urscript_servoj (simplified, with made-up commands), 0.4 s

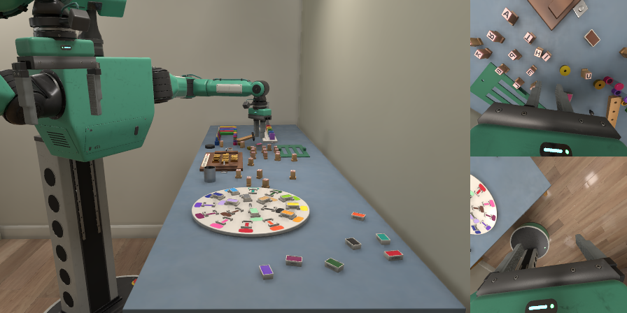R joints 147 66 -124 115 -63 98 -135, 451 -361 310, 0 0 -100, 0 -100 0, 110. L joints 99 117 -100 110 86 -90 -119, 275 678 73, 1 -2 -100, -93 37 -1, 30. Torso joints 573. Base. Camera 1021 -722 387, -51 82 -25, 85 53 -1
right: servoj([2.5572, 1.1462, -2.1642, 2.0149, -1.0997, 1.7134, -2.3560])
right: rq_move(0)
left: servoj([1.7360, 2.0451, -1.7420, 1.9128, 1.5076, -1.5682, -2.0808])
left: rq_move(186)
set_torso([0.573])
set_base([0.000, 0.000, 0.0000])

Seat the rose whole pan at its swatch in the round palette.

right: servoj([2.5556, 1.1462, -2.1651, 2.0153, -1.1013, 1.7118, -2.3562])
left: servoj([1.7421, 2.0863, -1.7423, 1.7347, 1.5009, -1.5612, -2.3078])
set_base([0.000, 0.000, -0.0001])
